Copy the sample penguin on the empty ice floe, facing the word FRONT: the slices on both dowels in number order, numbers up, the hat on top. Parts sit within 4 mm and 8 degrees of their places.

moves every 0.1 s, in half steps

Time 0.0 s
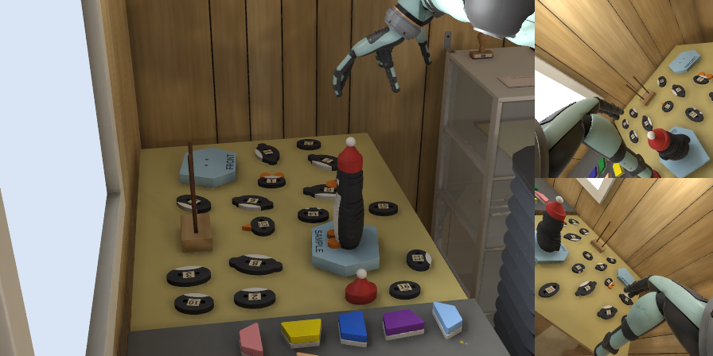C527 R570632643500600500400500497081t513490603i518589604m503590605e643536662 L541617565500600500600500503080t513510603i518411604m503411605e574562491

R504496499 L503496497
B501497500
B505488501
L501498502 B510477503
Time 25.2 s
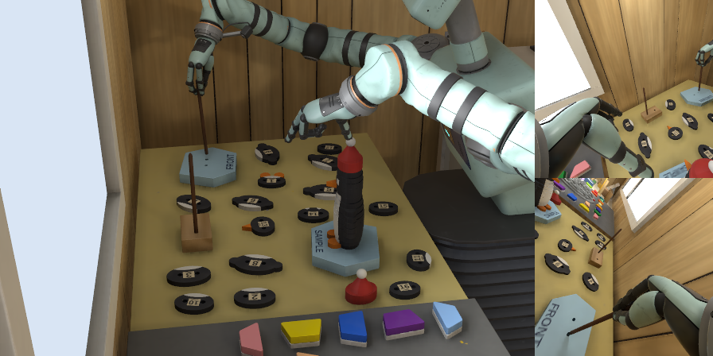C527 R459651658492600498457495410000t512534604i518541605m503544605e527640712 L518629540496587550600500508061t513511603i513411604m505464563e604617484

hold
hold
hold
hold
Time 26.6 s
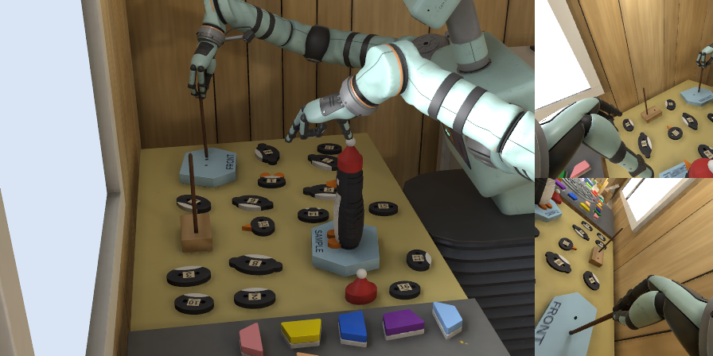C527 R459654659491600496457493410000t512534604i518541605m503544605e528642714 L518629540496587550600500508061t513511603i513411604m505464563e604617484

R498510498
R498508498
R498508498
hold
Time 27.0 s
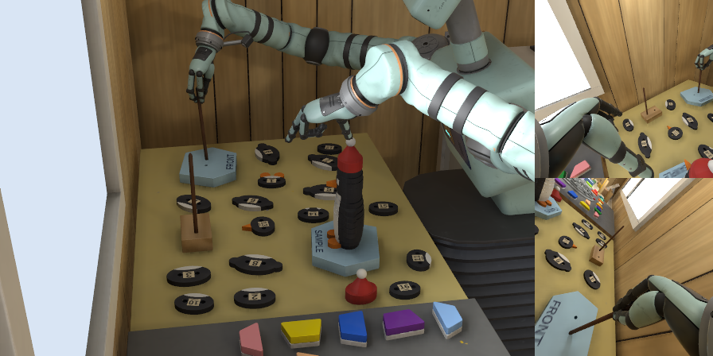C527 R458656659491600496457493410000t512534604i518541605m503544605e528643714 L518629540496587550600500508061t513511603i513411604m505464563e604617484

hold
hold
R508498506
R514500510
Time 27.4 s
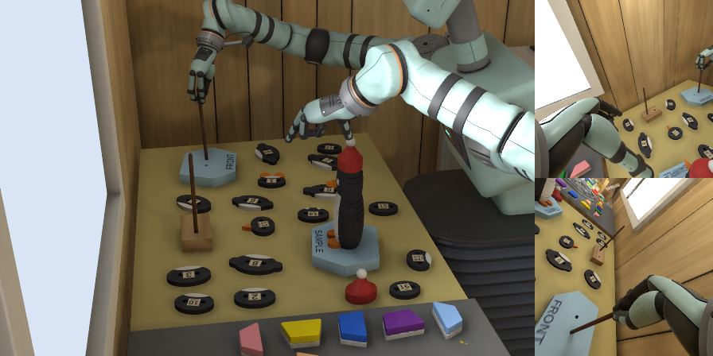C527 R459656659491600496457493410000t512534604i518541605m503544605e528644714 L518629540496587550600500508061t513511603i513411604m505464563e604617484

R510508508
R504512504
R502508502
hold
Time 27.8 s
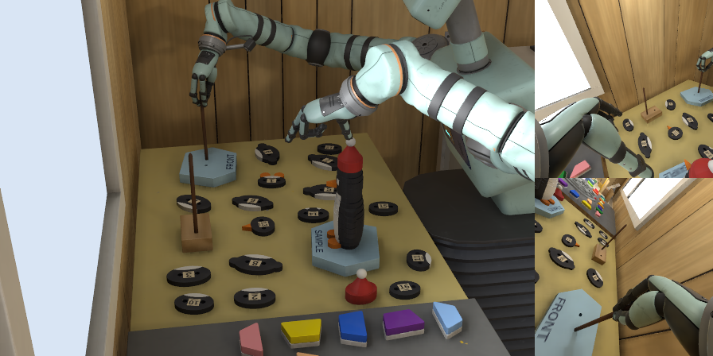C527 R459659660491600496457493410000t512534604i518541605m503544605e530645716 L518629540496587550600500508061t513511603i513411604m505464563e604617484

hold
hold
R502498500t501505498i499497499m500499499
Rt501497500i500506501m500506500
Rt501487501i501515501m500515502
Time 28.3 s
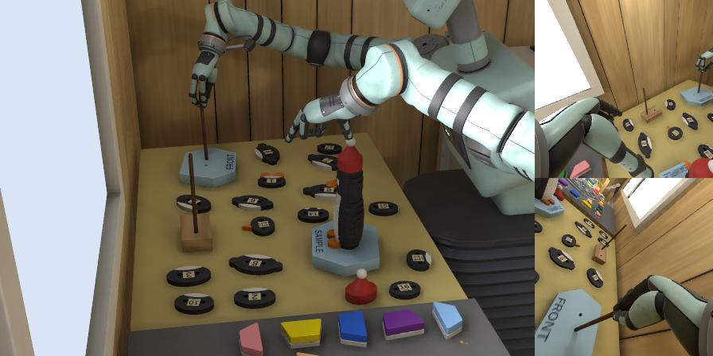C527 R459659660491600496457493410000t512533604i518544606m503548606e530645716 L518629540496587550600500508061t513511603i513411604m505464563e604617484

Rt501484501i501518500m500511500
R504492500i500517499m501510499
R504484500i499508500m501506499
R502464500i499502500
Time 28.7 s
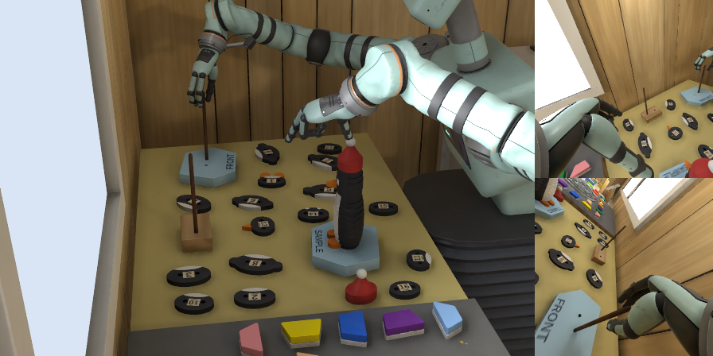C527 R460657660491600496457493410029t513519605i518562605m504560605e530644716 L518629540496587550600500508061t513511603i513411604m505464563e604617484

R502446498m500501500
R502440486
R503444468500504498500
R505460434500508498500
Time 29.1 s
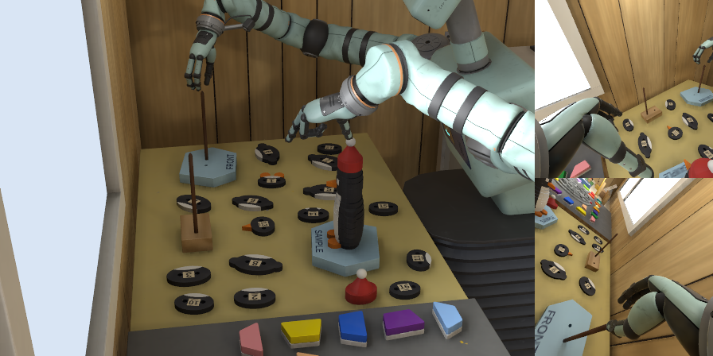C527 R459645654492600497455493411030t513518605i518561605m503561605e527638712 L518629540496587550600500508061t513511603i513411604m505464563e604617484

R506476400502512498500
R505486382502514498500
R505492376502514498500
R507496376502514498500
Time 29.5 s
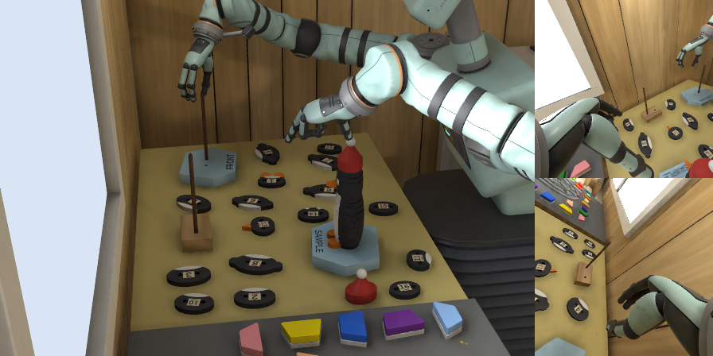C527 R460643629494600500446497416030t513518605i518561605m503560605e520633698 L518629540496587550600500508061t513511603i513411604m505464563e604617484

R509494374502514498500
R507494374500516498500
R507494374500516498500
R507496374500514498500
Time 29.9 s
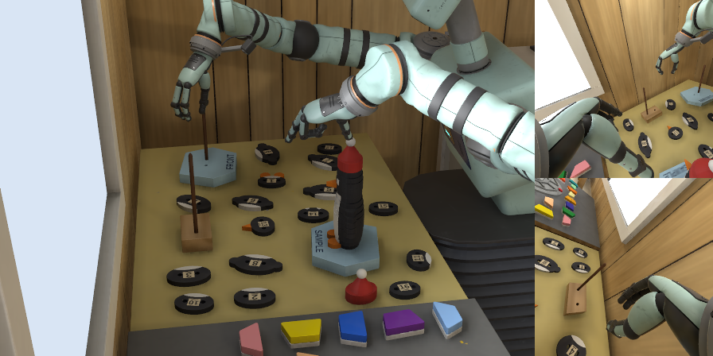C527 R460642601498600502437500422030t513518605i518561605m503560605e516628675 L518629540496587550600500508061t513511603i513411604m505464563e604617484

R507496376500514498500
R507498384500514498500
R506502398500512500500
R506510428500510502500
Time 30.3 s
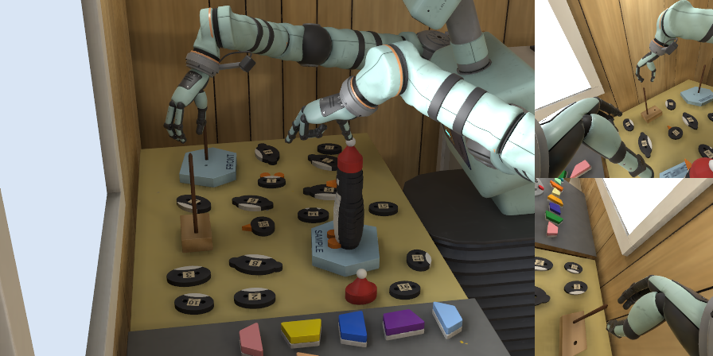C527 R461643576500600503430502428030t513518605i518561605m503560605e521622648 L518629540496587550600500508061t513511603i513411604m505464563e604617484

R505514460500506502500
R502508486
R502502500
hold
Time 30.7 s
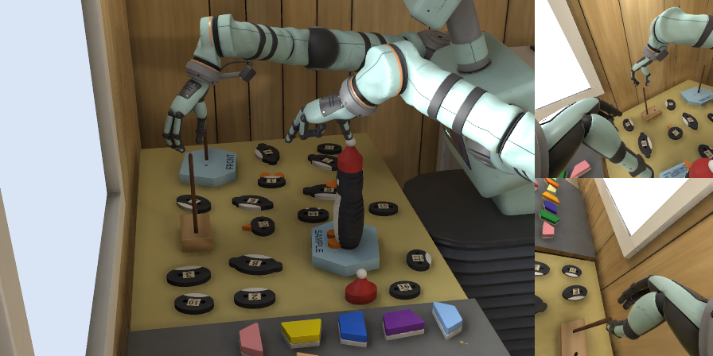C527 R460645573500600503429502430030t513518605i518561605m503560605e524622640 L518629540496587550600500508061t513511603i513411604m505464563e604617484

hold
hold
hold
L502496502
R506498506
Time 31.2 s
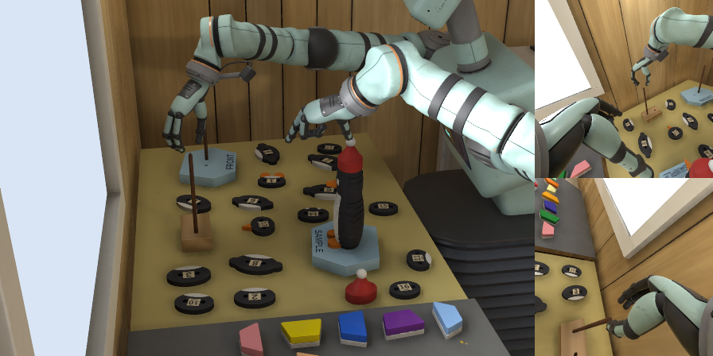C527 R461645573500600503429502430030t513518605i518561605m503560605e524622641 L518629540496587550600500508061t513511603i513411604m505464563e604617484

hold
hold
hold
R506498506498500500500
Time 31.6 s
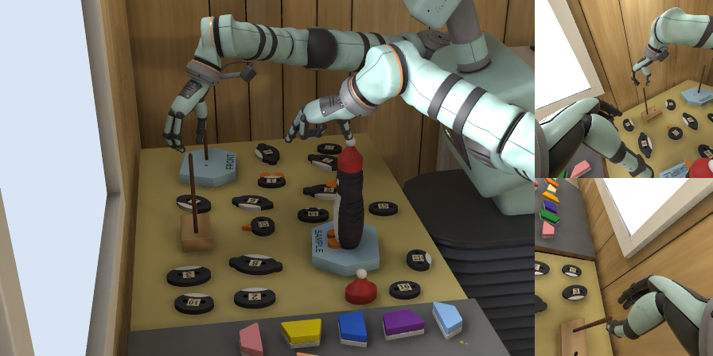C527 R461645573500600503429502430030t513518605i518561605m503560605e524622641 L518629540496587550600500508061t513511603i513411604m505464563e604617484

R506500510496500500500
R506508512
R504516510498500500500
R504526506498500500500
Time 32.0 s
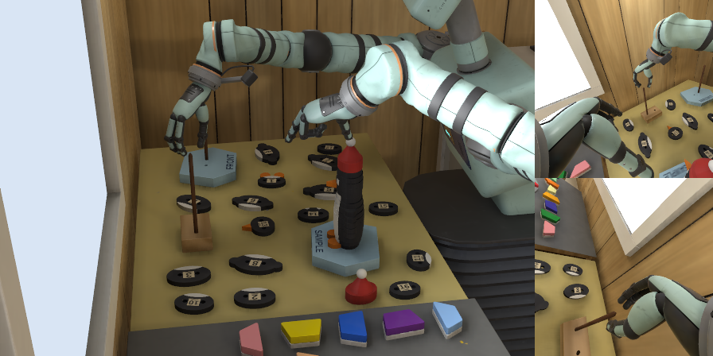C527 R461648574500600501429500430030t513518605i518561605m503560605e521625646 L518629540496587550600500508061t513511603i513411604m505464563e604617484

R504530504
R504528504
R504520502
R504510502
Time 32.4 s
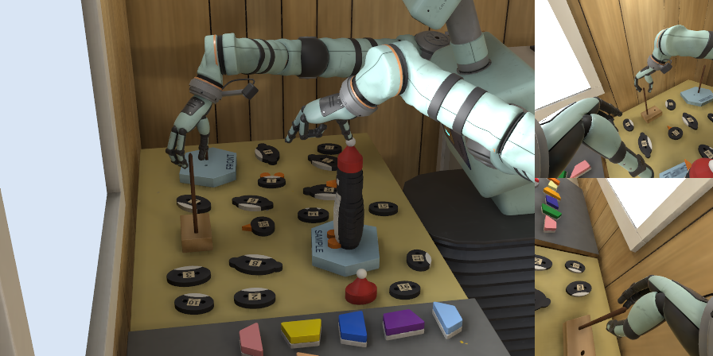C527 R461654574500600500429500430030t513518605i518561605m503560605e520629648 L518629540496587550600500508061t513511603i513411604m505464563e604617484

R504502504
R502498504
hold
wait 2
Rt500506500i500495500m500495500
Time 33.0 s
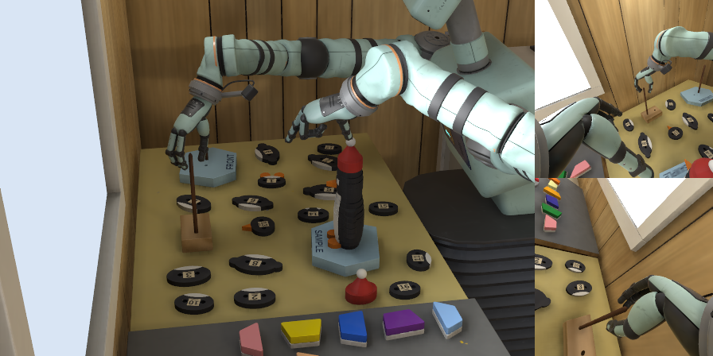C527 R461655574500600500429500430030t513518605i518561605m503560605e520630648 L518629540496587550600500508061t513511603i513411604m505464563e604617484

hold
Ri500495500m500495500
Rt500505500i500495500m500495500
Ri500495500m500495500
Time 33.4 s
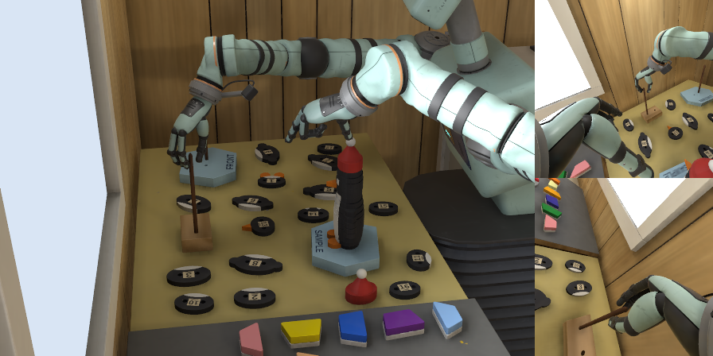C527 R461655574500600500429500430018t513524605i518555605m503554605e520630648 L518629540496587550600500508061t513511603i513411604m505464563e604617484

Rt500505500i500494500m500495500
Rt499505500i500494500m500495500
Rt499505500i500494500m500495500
Rt500505500i500494500m500495500
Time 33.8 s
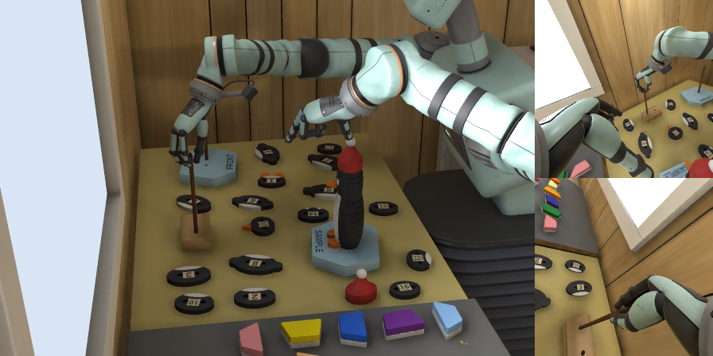C527 R461655574500600500429500430005t513530605i518548606m503548605e520630648 L518629540496587550600500508061t513511603i513411604m505464563e604617484

Rt500505500i500494500m500495500
Rt500502499i500497499m500499499
Rt501506498i500497498m500499499
Rt501509496i500496497m500498498
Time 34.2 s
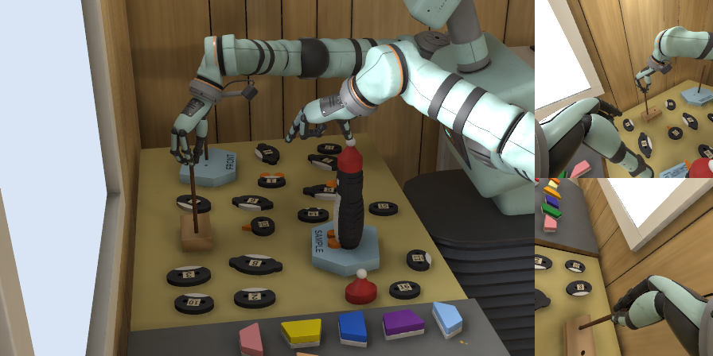C527 R461655574500600500429500430001t513532605i518544605m503546605e520630648 L518629540496587550600500508061t513511603i513411604m505464563e604617484

Ri500496498
Rm500496498
Ri499497499
Rm501496499
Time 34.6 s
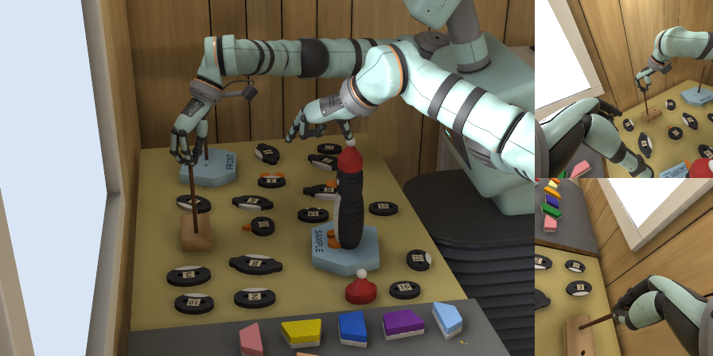C527 R461655574500600500429500430000t513535603i518542604m503546605e520630648 L518629540496587550600500508061t513511603i513411604m505464563e604617484

R504488504
R504474502
R504460502
R504452504
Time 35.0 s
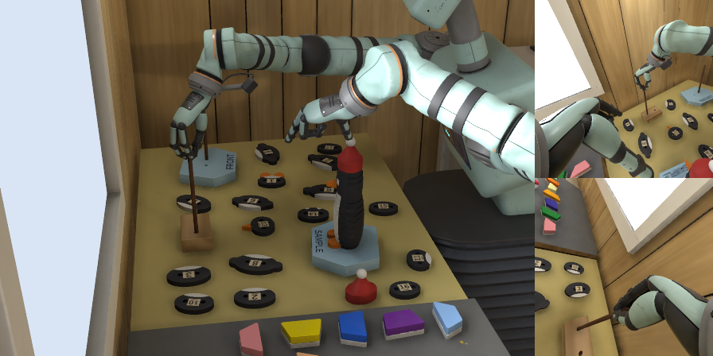C527 R461650574500600500429500430000t513534604i517542604m504547606e520627647 L518629540496587550600500508061t513511603i513411604m505464563e604617484

R504454522500502500500e504472504
R503458548500506500500
R500468578500510500500
R498486606500514500500
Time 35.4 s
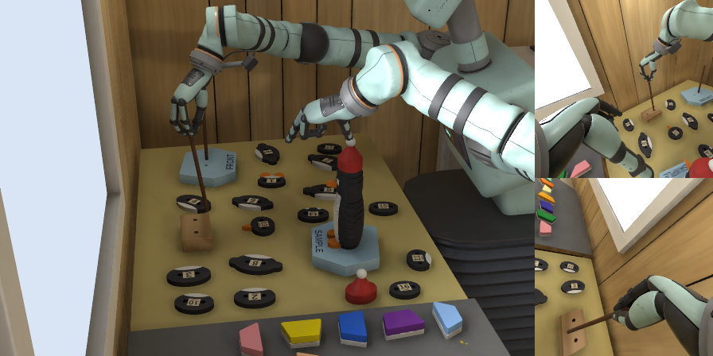C527 R461642583499600501426500433000t513534603i517542604m504547606e519623656 L518629540496586550600500508061t513511603i513411604m505464563e604617484

R497498620500516500500
R497502624500516498500
R497502624500516498500
R499502624500518498500
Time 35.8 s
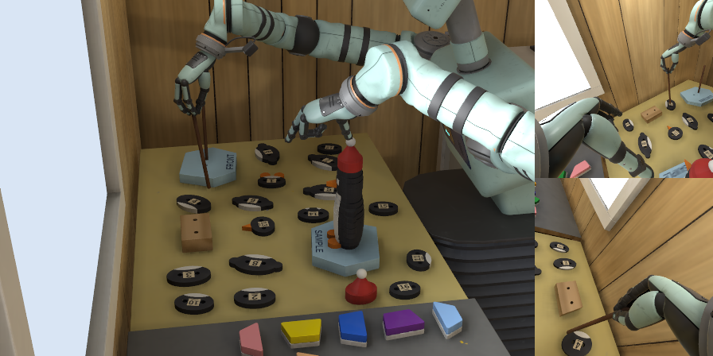C527 R460642609499600500418499442000t513534603i517542604m504547606e517626681 L518629540496586550600500508061t513511603i513411604m505464563e604617484

R499502624500518498500
R497502624500516498500e524502591
R497504620502516498500
R498508610502514498500
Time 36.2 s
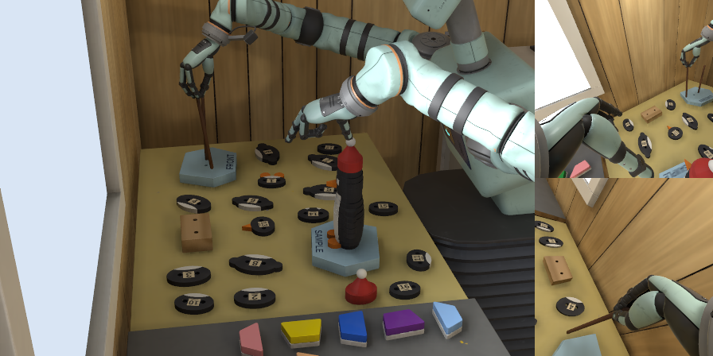C527 R460644636499600500412499453000t513534603i517542604m504547606e523627702 L518629540496586550600500508061t513511603i513411604m505464563e604617484

R498512584500510498500
R501518550500506498500
R501516524
hold
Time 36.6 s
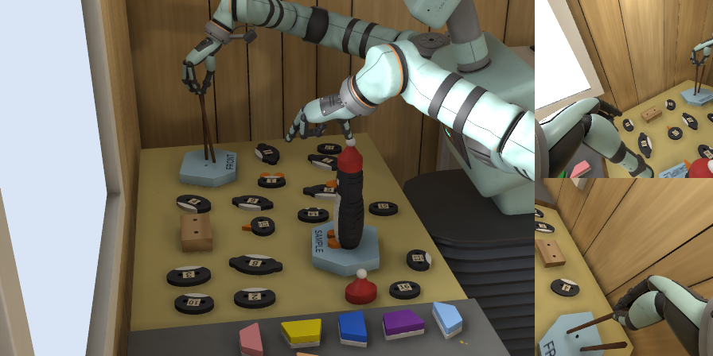C527 R460647648500600500409500458000t513534603i517542604m504547606e527629710 L518629540496587550600500508061t513511603i513411604m505464563e604617484

hold
hold
hold
hold
R500496498
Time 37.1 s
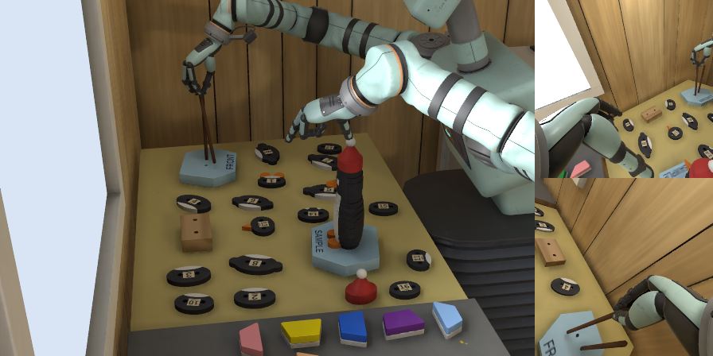C527 R460648648500600500409500458000t513534603i517542604m504547606e527629710 L518629540496587550600500508061t513511603i513411604m505464563e604617484

hold
hold
hold
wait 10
R502498502500502502500
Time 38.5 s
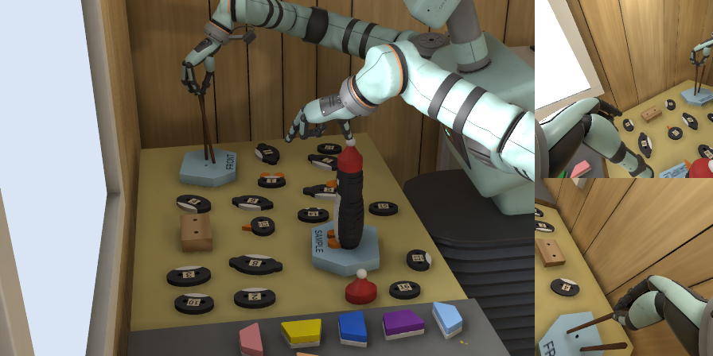C527 R459647648500600500409500458000t513534603i517542604m504547606e527629710 L518629540496587550600500508061t513511603i513411604m505464563e604617484

R502498504
R502498506502500502500
R502498506502500504500
R504500504
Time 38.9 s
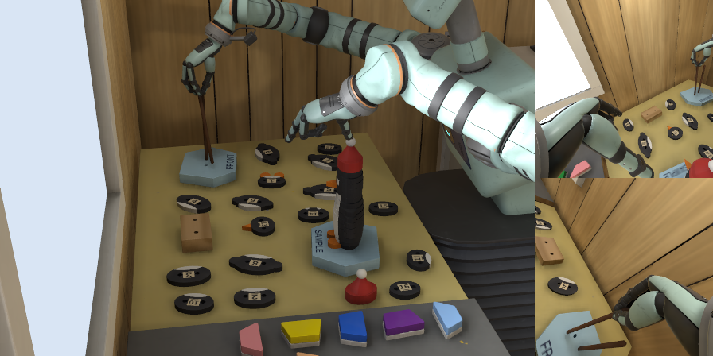C527 R459648649498600501409499459000t513534603i517542604m504547606e527629711 L518629540496587550600500508061t513511603i513411604m505464563e604617484

R504500504500500502500
R502498504500500504500
R502498504
R502498506502500502500
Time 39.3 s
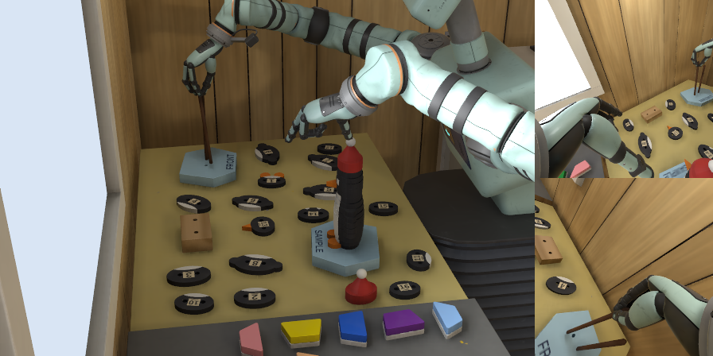C527 R459648649496600502409497459000t513534603i517542604m504547606e528630712 L518629540496587550600500508061t513511603i513411604m505464563e604617484

R502498506502500504500
R502500504
R504500504500498502500
R504498504502500504500
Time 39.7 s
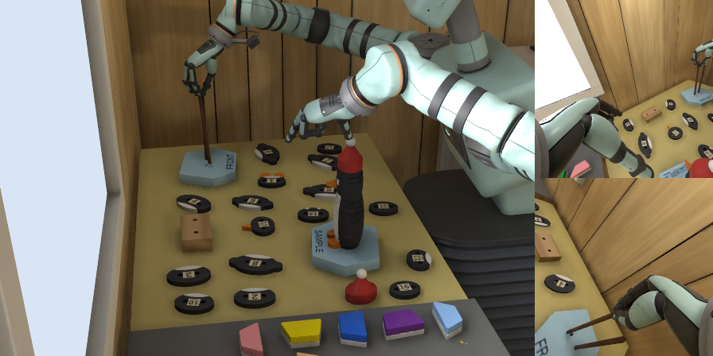C527 R459649650494600503409495458000t513534603i517542604m504547606e528630713 L518629540496587550600500508061t513511603i513411604m505464563e604617484

R502498504t502506498m500495497
R502498504500500502500
R502498504500500504500
R502500506t500507498m500497499
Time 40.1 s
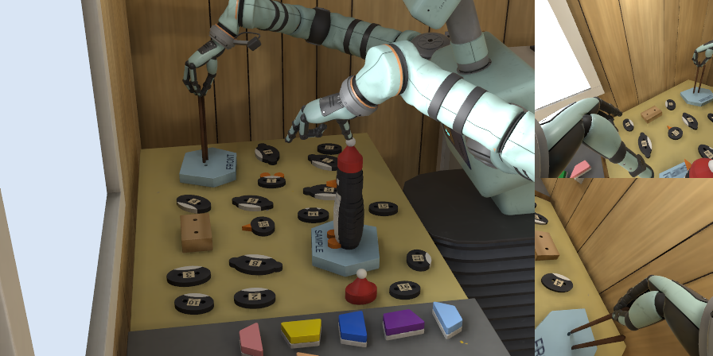C527 R459649651491600503409493459000t513534604i517542604m503546605e529631714 L518629540496587550600500508061t513511603i513411604m505464563e604617484

R502500506502500502500
R502502504502500502500
R500504502500500502500
R500506502
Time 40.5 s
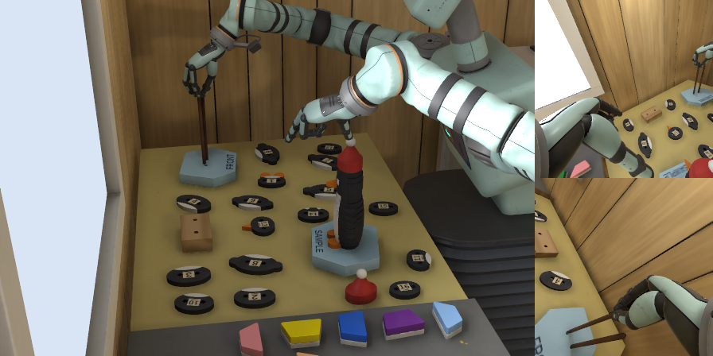C527 R459650652490599504409492458000t513535604i517543604m503547606e529631714 L518629540496587550600500508061t513511603i513411604m505464563e604617484

R498508502
R498508502
R498508502
hold
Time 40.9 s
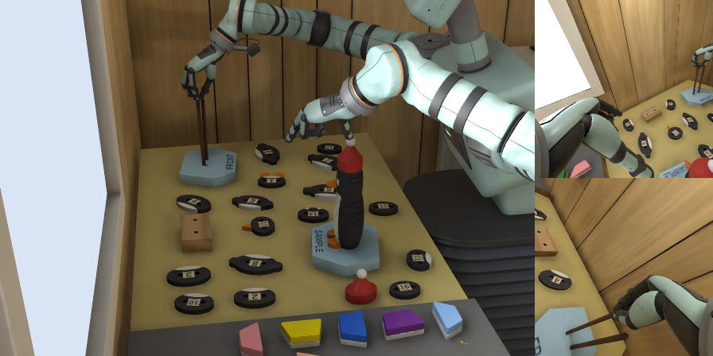C527 R458652652490599504409492458000t512535604i517543604m503547606e529632714 L519629540496587550600500508061t513511603i513411604m505464563e604617484

hold
R502502502
hold
R502500502
R502492500
R502484498
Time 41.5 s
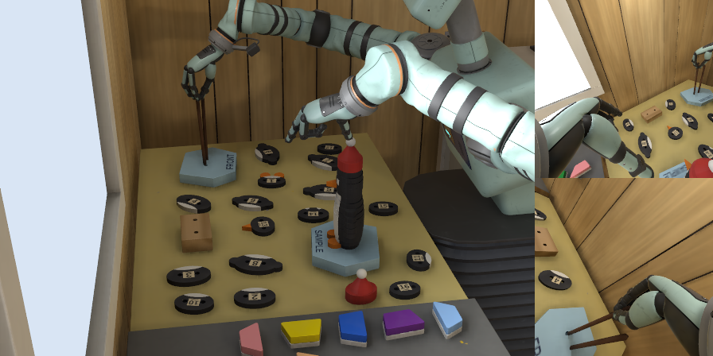C527 R458652651490599504409492458000t512535604i517543604m503547606e529632714 L518629540496587550600500508061t513511603i513411604m505464563e604617484

R506482494
R508486492
R506492494
hold
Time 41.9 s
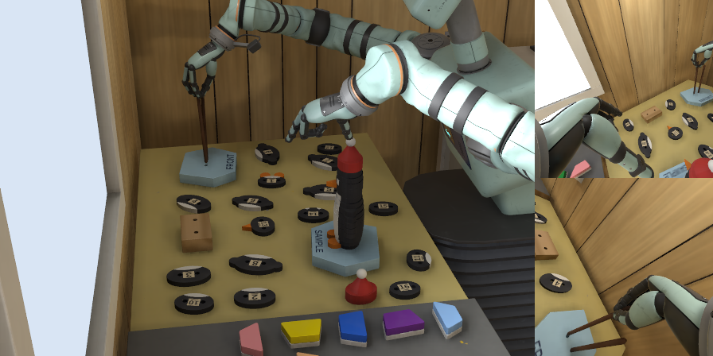C527 R459650650490599504409492458000t512535604i517543604m503547606e528631713 L518629540496587550600500508061t513511603i513411604m505464563e604617484

R502496502
hold
hold
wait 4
R500504504
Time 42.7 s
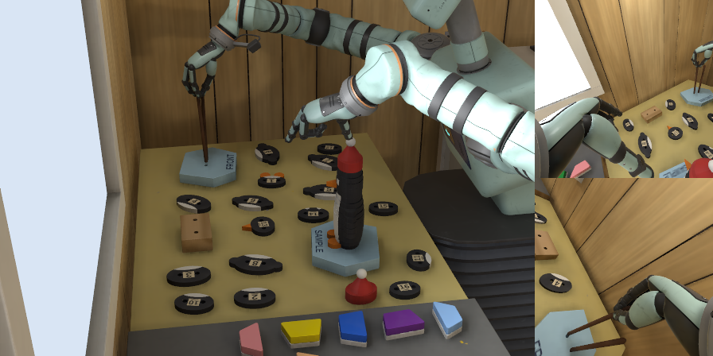C527 R459650650490599504409492458000t512535604i517543604m503547606e528631713 L518629540496587550600500508061t513511603i513411604m505464563e604617484

R498510506
R500510506
R502508504
R502508502
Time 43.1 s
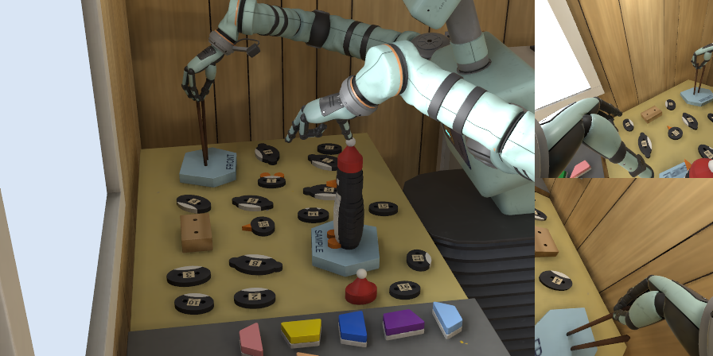C527 R458652651490599504409492458000t512535604i517543604m503547606e529632714 L518629540496587550600500508061t513511603i513411604m505464563e604617484

R502508500
R502506500
hold
hold
hold
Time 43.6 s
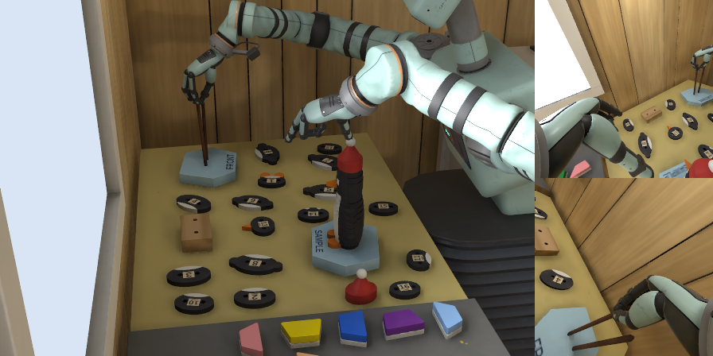C527 R458654651490599504409492458000t512535604i517543604m503547606e529633714 L518629540496587550600500508061t513511603i513411604m505464563e604617484

R508500504
R512506506
R510510504
R506512502
